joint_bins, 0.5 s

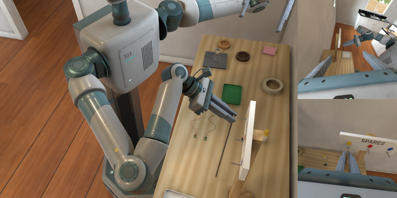R joints 81 20 -69 137 -137 100 74, 556 37 1238, 70 36 -61, 46 -89 0, 15. L joints 73 64 -16 111 -52 94 12, 458 298 1450, 21 -79 -57, -82 -46 34, 128. Torso joints 826. Camera 814 -545 2057, -50 42 -76, 71 70 -7

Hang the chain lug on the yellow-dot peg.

131 128 125 125 129 124 129 0 129 128 128 127 128 129 128 255 127
